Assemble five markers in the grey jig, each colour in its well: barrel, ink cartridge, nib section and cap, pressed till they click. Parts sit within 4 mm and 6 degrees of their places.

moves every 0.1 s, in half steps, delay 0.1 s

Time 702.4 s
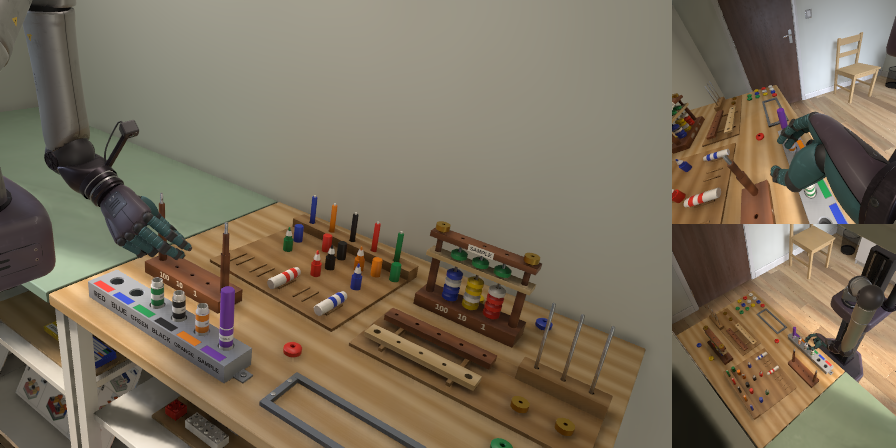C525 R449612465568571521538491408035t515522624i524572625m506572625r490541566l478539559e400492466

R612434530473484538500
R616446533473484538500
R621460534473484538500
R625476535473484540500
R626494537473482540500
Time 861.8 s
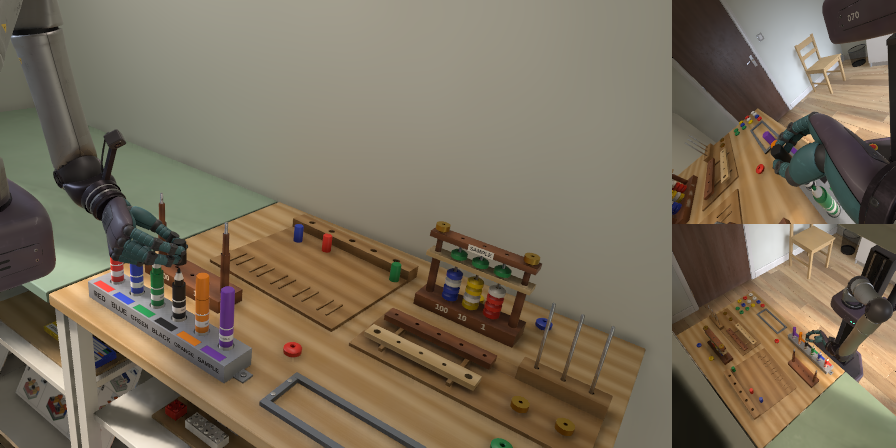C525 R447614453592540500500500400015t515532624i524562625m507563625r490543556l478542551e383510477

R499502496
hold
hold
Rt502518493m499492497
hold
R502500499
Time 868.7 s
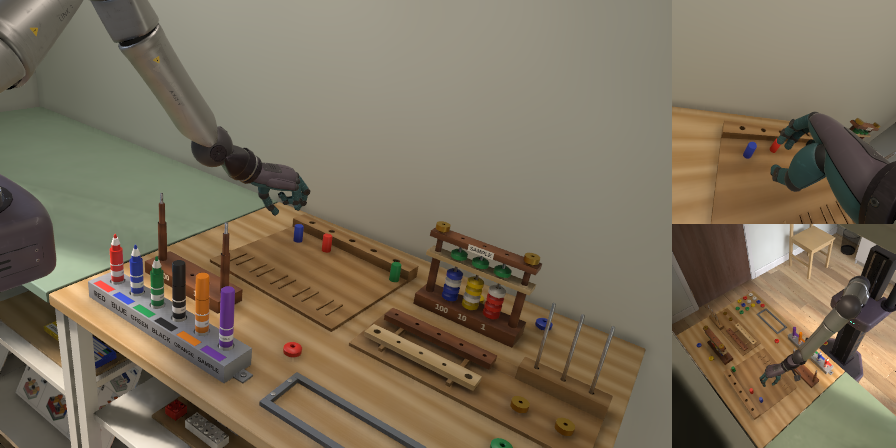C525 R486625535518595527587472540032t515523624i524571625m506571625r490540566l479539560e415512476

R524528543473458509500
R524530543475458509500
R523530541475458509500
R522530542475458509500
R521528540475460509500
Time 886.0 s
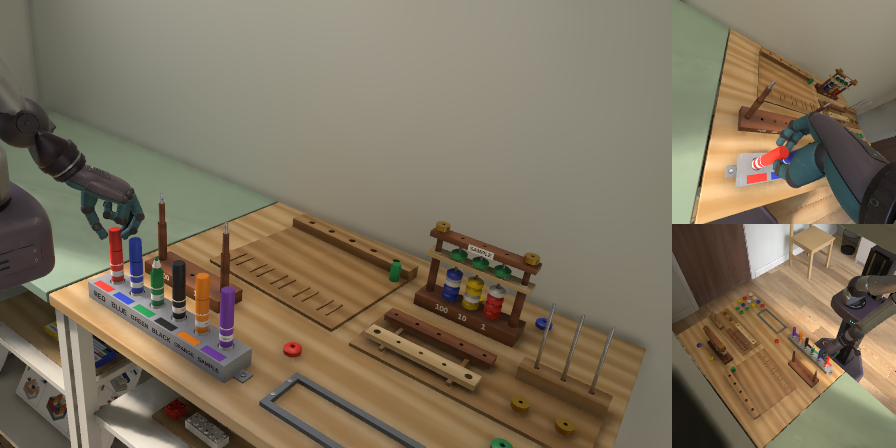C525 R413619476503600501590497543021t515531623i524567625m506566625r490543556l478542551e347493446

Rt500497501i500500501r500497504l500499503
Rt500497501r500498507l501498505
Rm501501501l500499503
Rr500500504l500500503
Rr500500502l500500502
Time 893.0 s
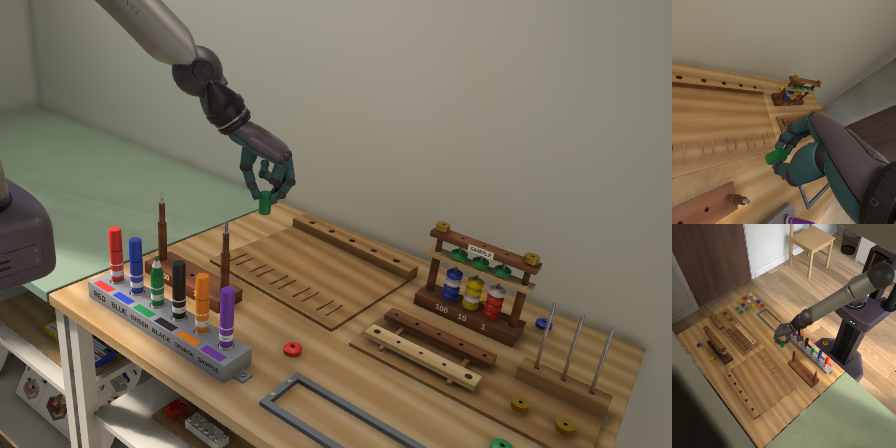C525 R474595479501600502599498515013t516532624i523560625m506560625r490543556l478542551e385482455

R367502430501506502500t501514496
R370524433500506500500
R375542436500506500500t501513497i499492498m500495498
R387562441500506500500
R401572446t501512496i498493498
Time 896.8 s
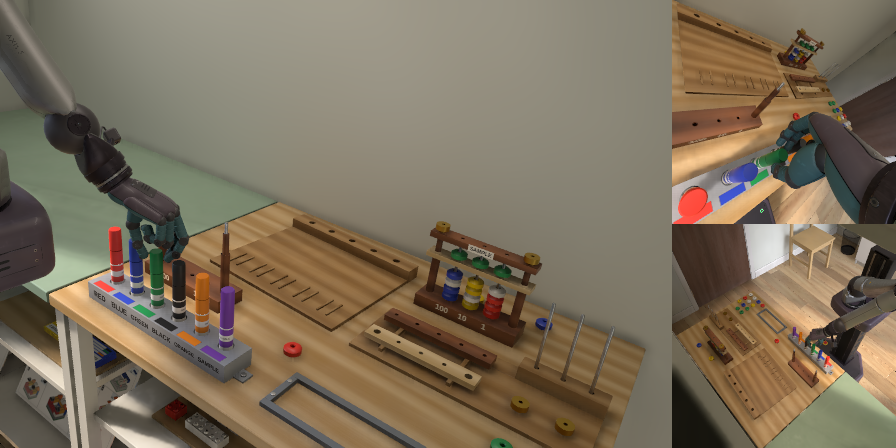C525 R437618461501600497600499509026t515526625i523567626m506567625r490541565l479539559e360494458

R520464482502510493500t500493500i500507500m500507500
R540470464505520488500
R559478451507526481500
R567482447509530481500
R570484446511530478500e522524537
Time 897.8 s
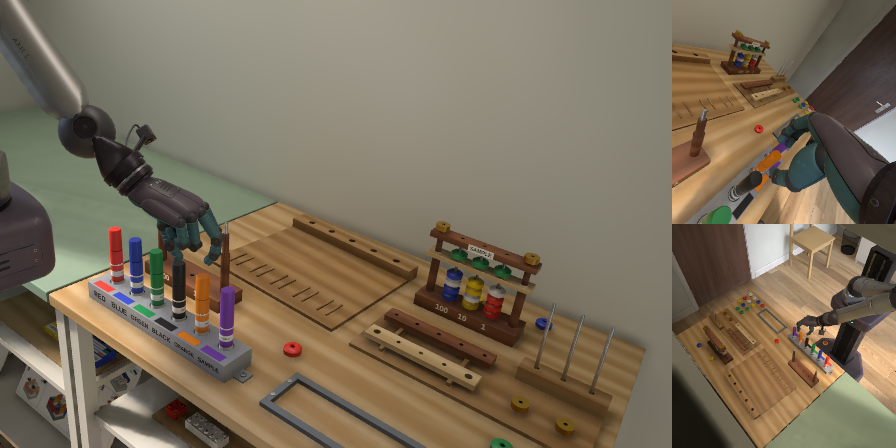C525 R458610445523597503595479476040t515519625i523574626m506574625r490540566l479539559e364500465

hold
R503500495
R501500498
hold
Rt505502500i501504500m500501500
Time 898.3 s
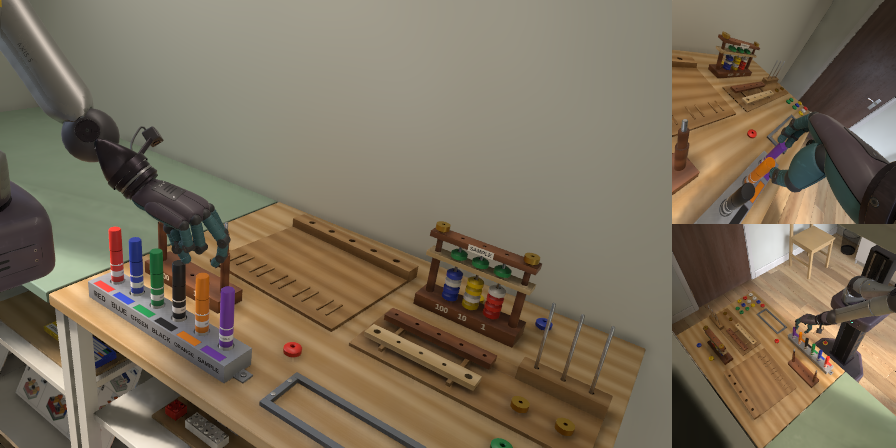C525 R459609444524597503594477474040t515519625i523574626m506574625r490540566l479539559e365501466

Rt530517498i502523499m500513503r500499505l500500502
Rt549538485i503547489m500538501r498509535l500499513
Rt547556468i502554479m499560490r493551554l492521540
Rt519563456i501541477m498558479r492596530l481564537
Rt491551462i500524481m498534482r495589501l480581511
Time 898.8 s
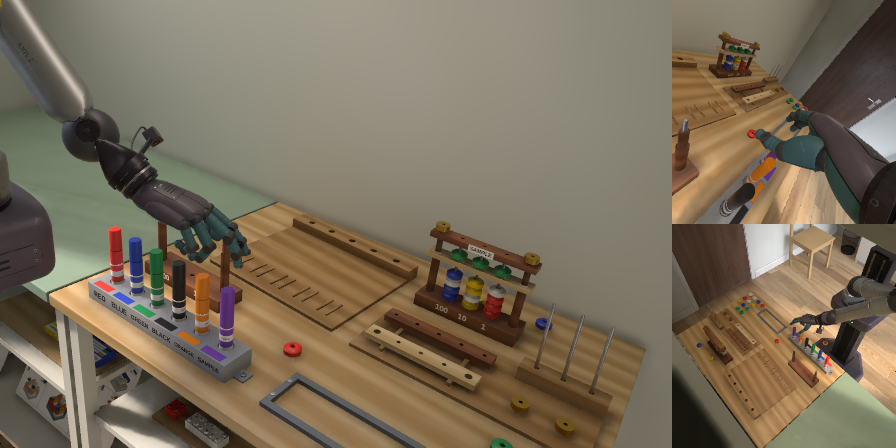C525 R459609444524597503594477474044t572574596i527632608m505634618r484588622l472560600e364501466

Rt486528479m499513490r498555478l487558490
Rt494509493i499501499m500502499r500515489l497522488
Rt499493506i493478518m499479513r500498502l500502498
Rt494478513i490445529m499432514r502458518l502482509
Rt481465512i493418522m501405481r505414501l511441507
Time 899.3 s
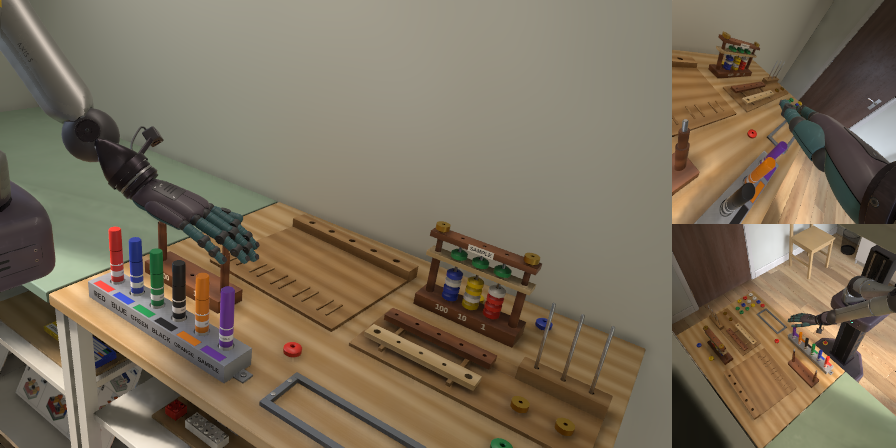C525 R459609444524597503594477474010t558594583i520619617m504619624r483628611l460612594e364501466

Rt469456501i498428507m503424453r507412464l517426479
Rt472463495i501457497m503466454r506446447l514445462
Rt481479494i500486497l509480466
Rt492491496i500497499m500499493l504497486
Rr500500496l501500494
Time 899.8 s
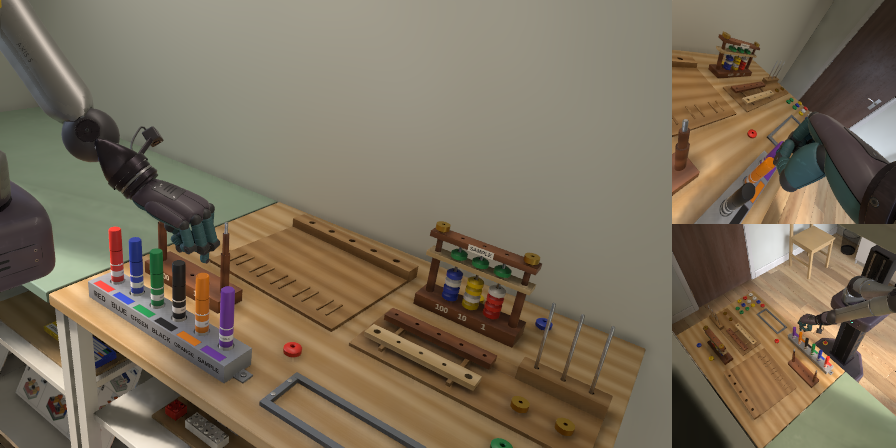C525 R459609444524597503594477474000t524546584i517550625m506544576r490540568l477538564e364501466

R501508498t498498499l500500495
R501524498t498498499i500499500
R501536498t499499499i500499500
R501542498t499500498
R499540498t499500498
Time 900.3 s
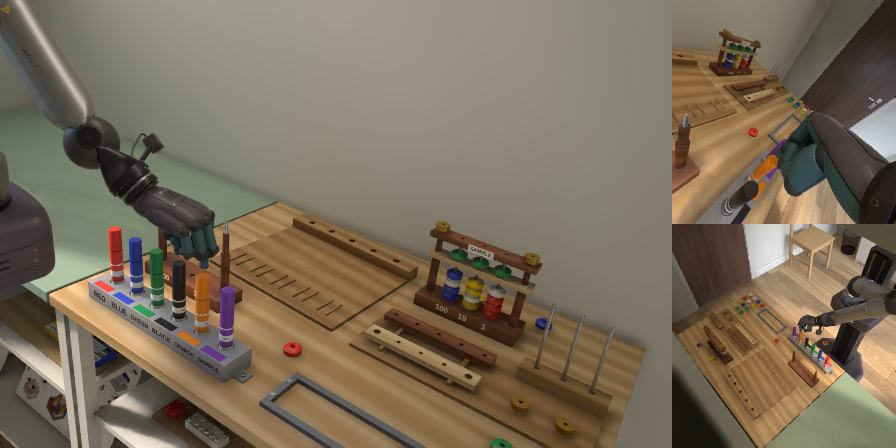C525 R460614445524597503594477474000t522544582i517548625m506543575r490540566l477538559e368503470

R499536496
R499528496
R498526499
R498512501
R498490501
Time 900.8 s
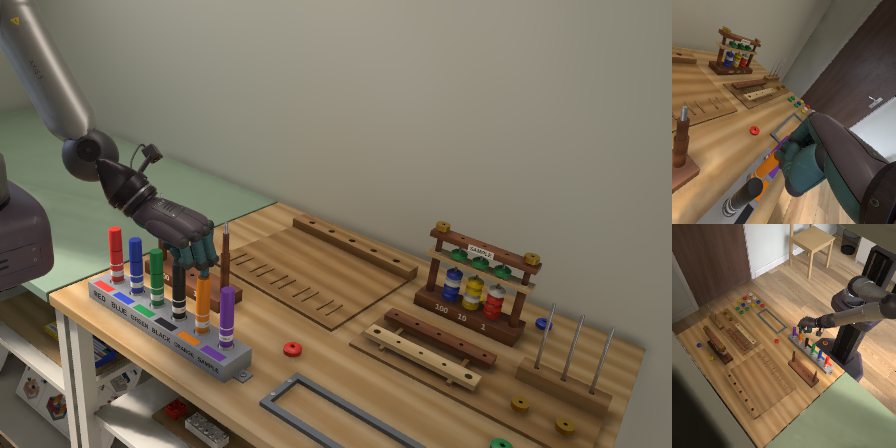C525 R460616444526596504593476474000t521544580i517549625m506543575r490540566l477538559e370506472

R489476505497504505500
R473474515499510502500
R454478529501516502500
R437490544502518501500
R434500549502520499500
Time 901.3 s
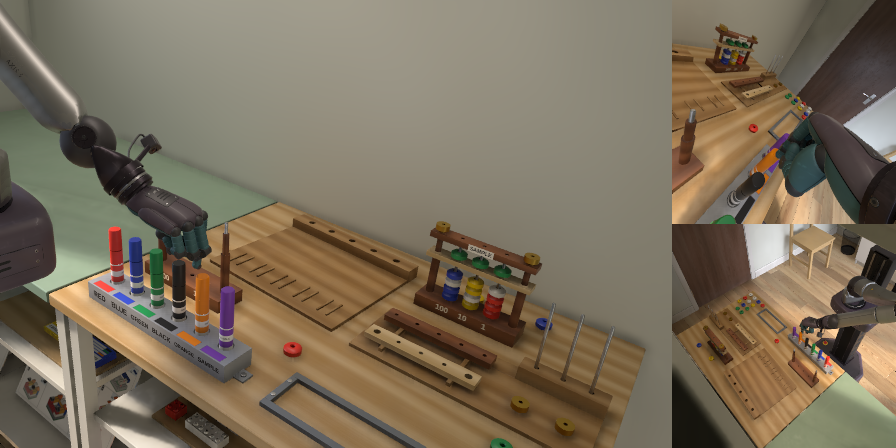C525 R454613448524597501592477467000t521544580i517548625m506543575r490540566l477538559e344519464

R452514536
R476528517500510500500
R493536504
R499534498
R498526499
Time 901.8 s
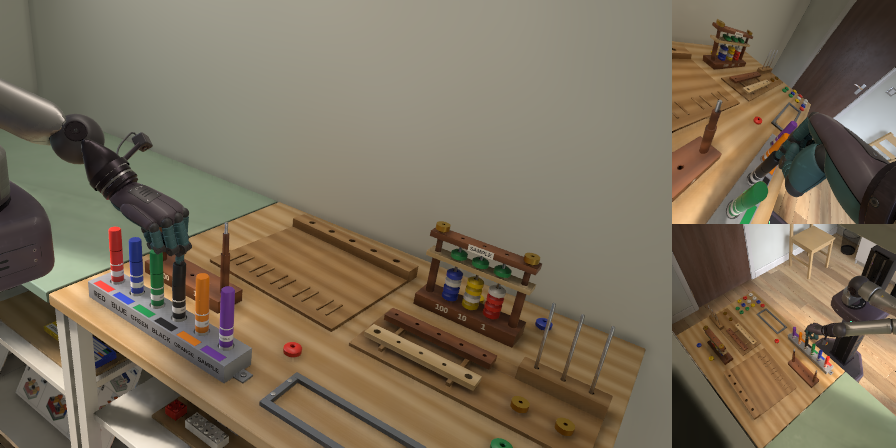C525 R448616452526597500589476461000t521544580i517548625m506543574r490540566l477538559e328539456

R498520499
R500500500
R495480503499502504500
R477474516499508502500
R456474530501516502500
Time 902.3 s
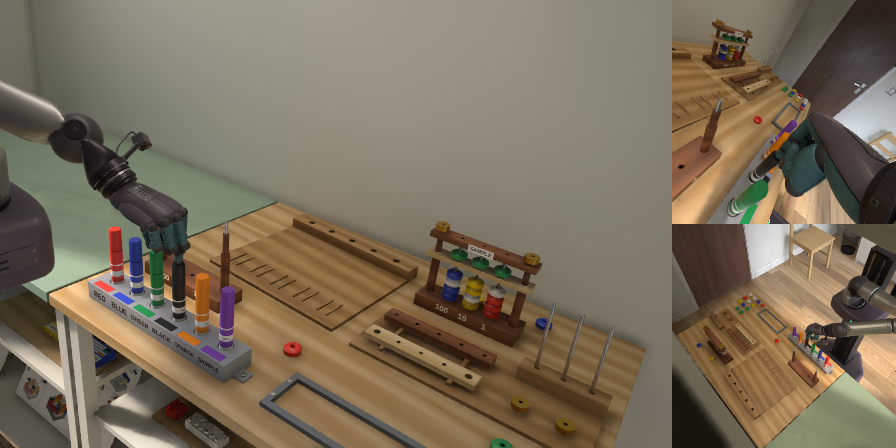C525 R447614453525597499589477460000t521544580i517548625m506543574r490540566l477538559e327539454

R437486542500522500500
R435500542500522500500
R452516531500516500500
R475530515e490536486
R493536504
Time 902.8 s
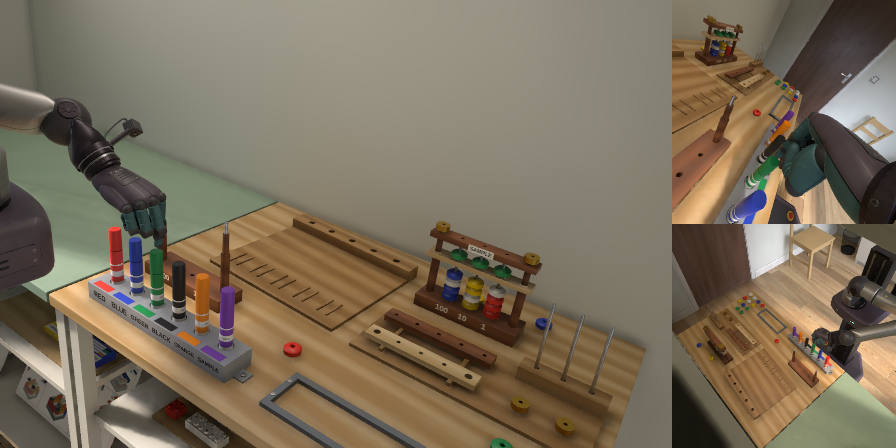C525 R436615460525597497583477450000t521544580i517548625m506543574r490540566l477538559e319548444

R500534500
R499526498
R499520498
R500500500
R495482503499502502500
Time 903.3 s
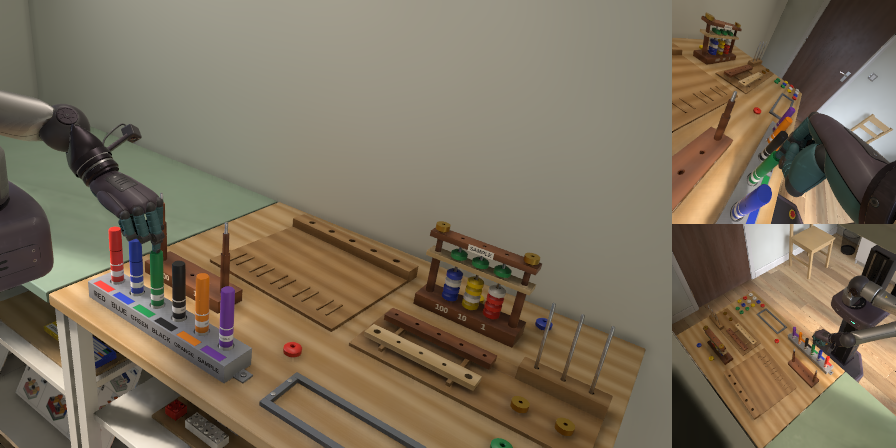C525 R436616460525597497583477449000t521544580i517548625m506543574r490540566l477538559e319550444

R477474516499508502500
R456474530501516502500
R437486542501522502500
R435500544500522500500
R453516533500516500500e498522492
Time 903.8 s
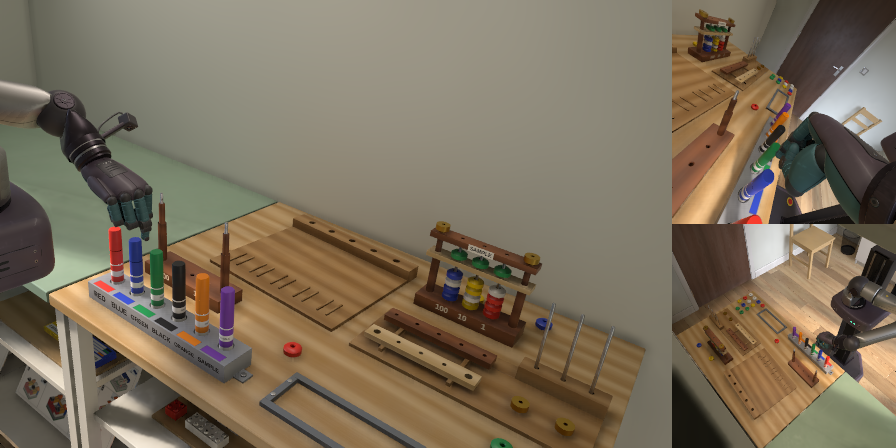C525 R428613466524597494578477441000t521544580i517548624m506543574r490540566l477538559e317549441

R476530517
R493536504
R499534498
R499528498
R500520500
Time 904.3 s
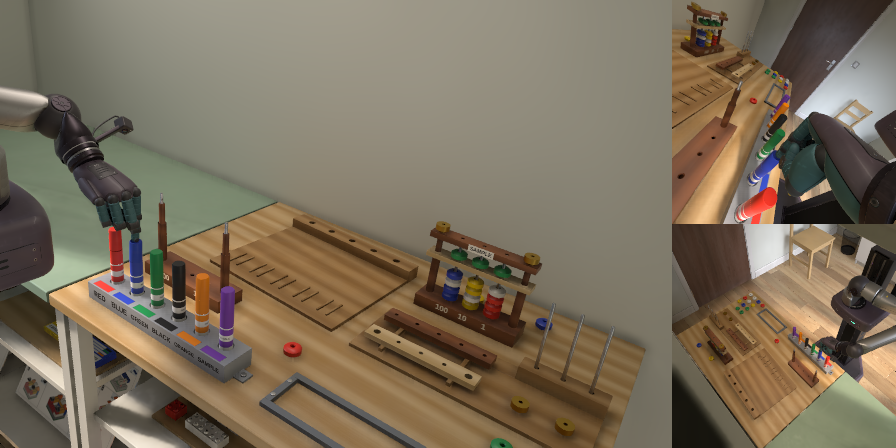C525 R425616468525597493575476438000t521544580i517548625m506543574r490540566l477538559e317552441

R500500500
R495480503499502504500
R477474516499510502500
R457474532501516502500e500490500
R439486543500522500500e501498502
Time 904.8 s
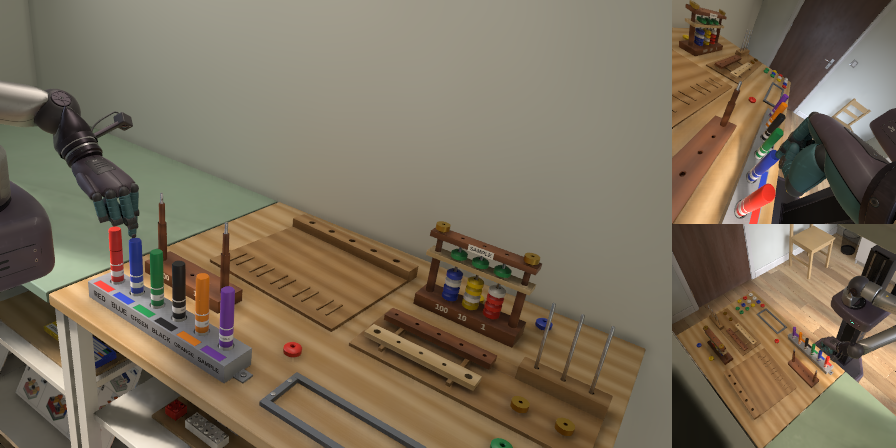C525 R422613470523597492573477435000t521544580i517548624m506543574r490540566l477538559e317550441

R435500544500522500500e503508505
R452516531500516500500
R476530517
R493536504
R499534498
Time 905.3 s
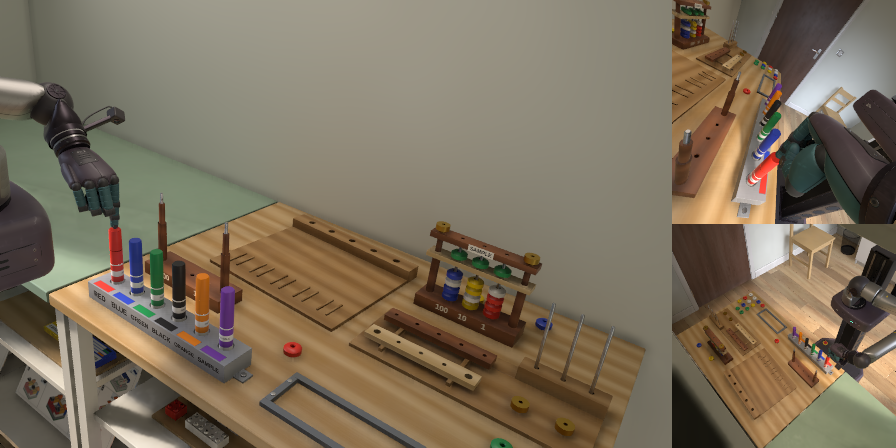C525 R413616476523597490566477429000t521544580i517548625m506543574r490540566l477538559e318553441

R499526498
R500520500
R500498500
R500478500i500498499
R502466499
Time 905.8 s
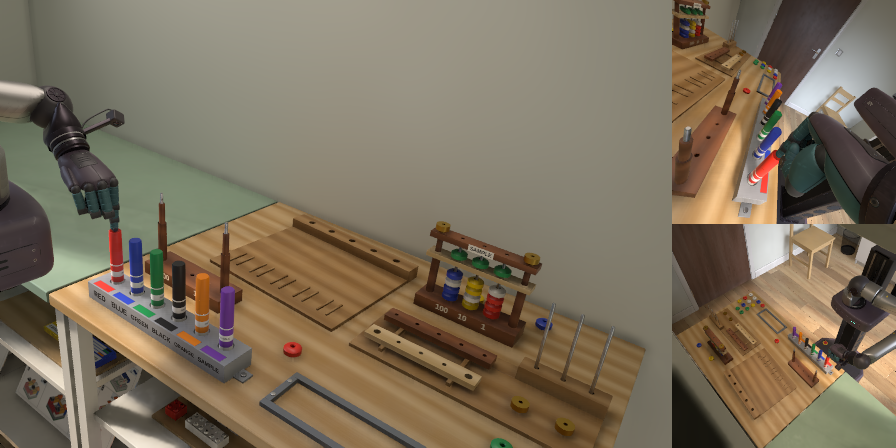C525 R413616477523597490566477428000t521544580i517548624m506543574r490540566l477538559e317552441

R503458497i500499500e497482497
R501468498
hold
Ri500501500
R501498498i500501500
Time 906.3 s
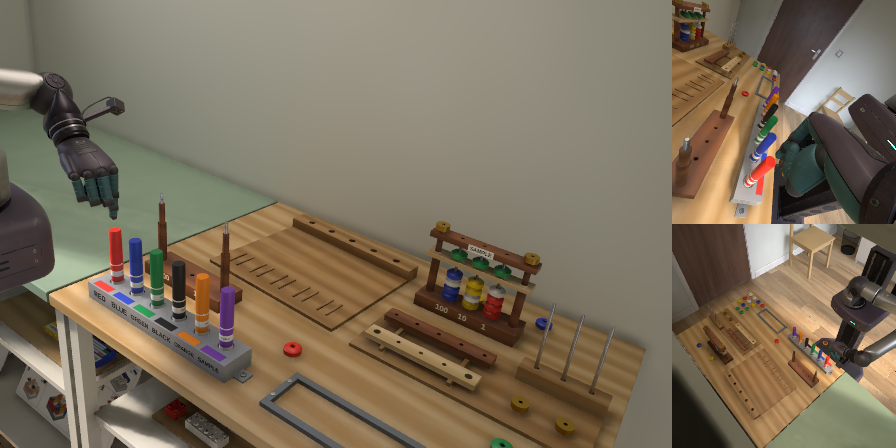C525 R413610477522597490566477428000t521544580i517547624m506543574r490540566l477538559e317550441

hold
Ri500499500
R498484494i500498500
R496462486i500499500
R492436477i500501500
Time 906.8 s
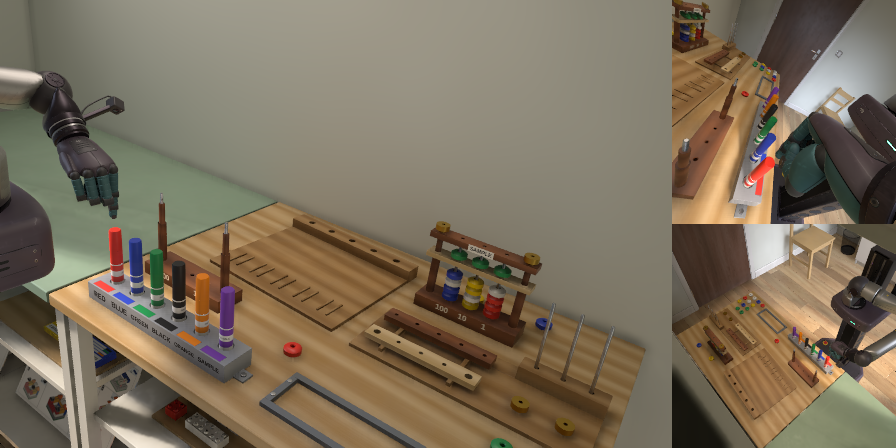C525 R413608476522597490566477429000t521544580i517547624m506543574r490540566l477538559e317548440

R490418470
R488418470
R491430475i500502501e490468472
R493452483i500502501
hold
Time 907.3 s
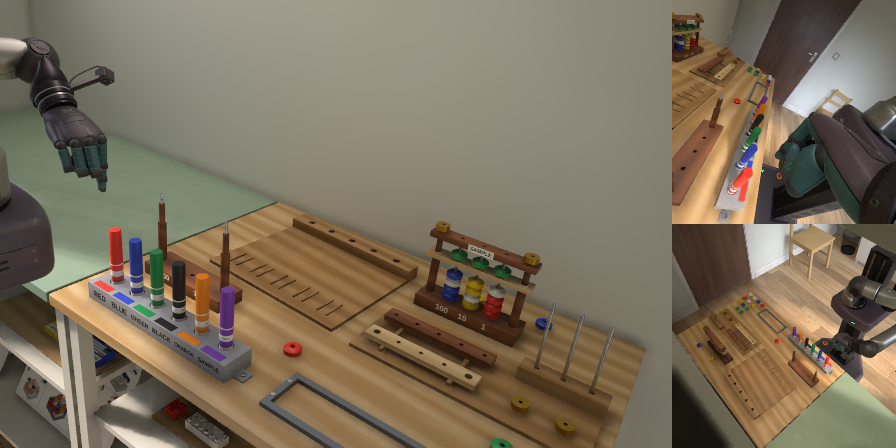C525 R411594471522597490566478429000t521544580i518547624m506543574r490540566l477538559e315540434

hold
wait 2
Ri499501500
Rt500500510i499510503m500500505
Rt498490532i500525505m499503523
Rt495465543i502543503m499526543l501500500
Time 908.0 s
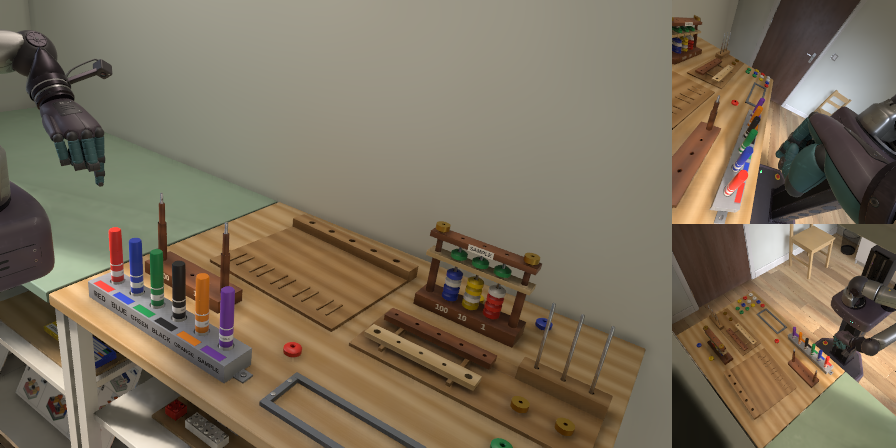C525 R410593471522597490566477429000t520544593i517557627m506543582r490540566l477538559e314540434

Rt495447531i503548497m500558543
Rt497458513i506533496m501558526
Rt499475500i505518496m501534506
Rt499490498m501514499
Rl501501500
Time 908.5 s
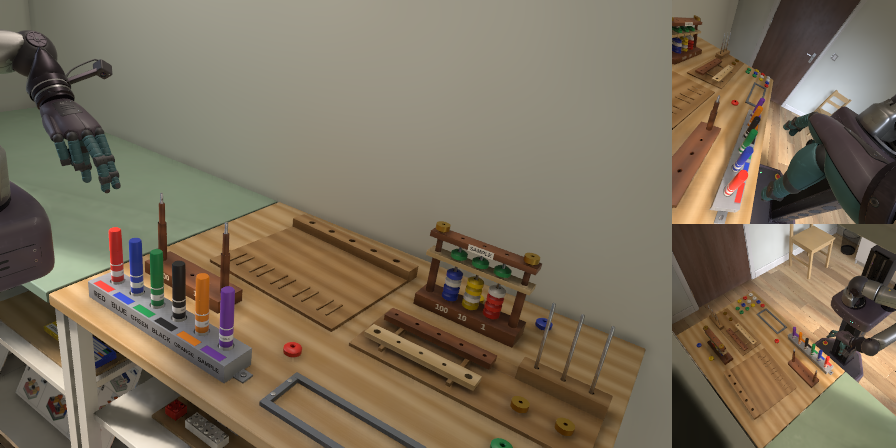C525 R410593471522597490566477429096t515490624i523606624m506603625r490540566l478538559e314540434

hold
Rt500499500
hold
hold
hold
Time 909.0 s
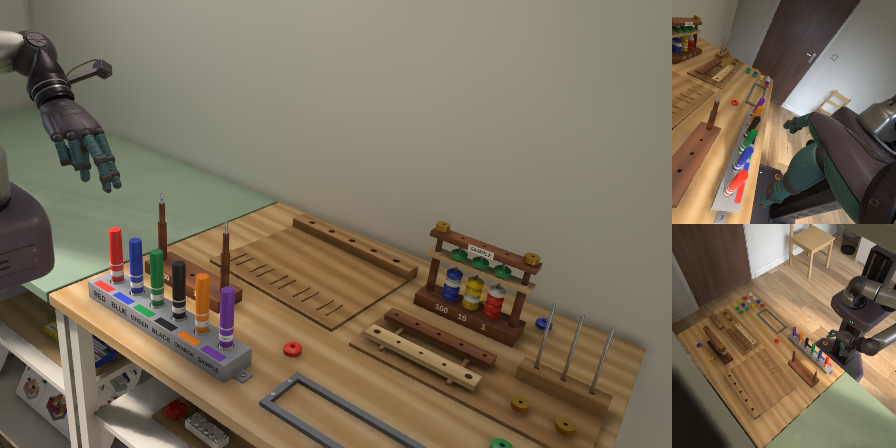C525 R410593471522597490566477429096t515488623i523606624m506606625r490540566l479539559e314540434

hold
hold
hold
hold
hold
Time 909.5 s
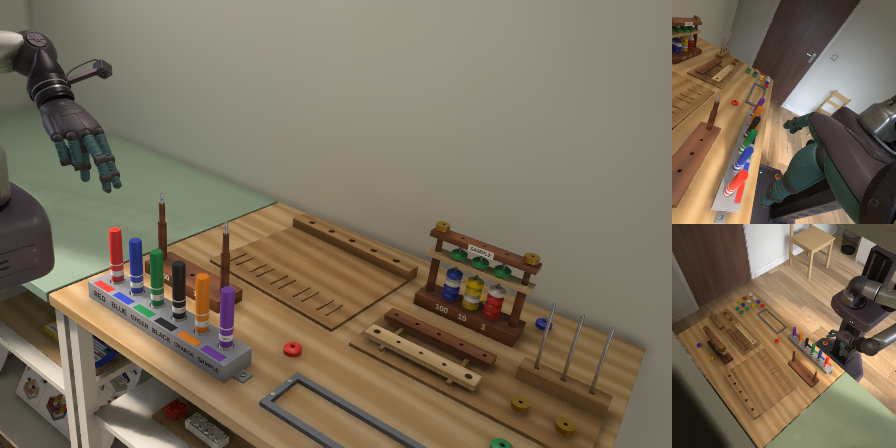C525 R410593471522597490566477429096t515488623i523606624m506606625r490540566l479539559e314540434

done
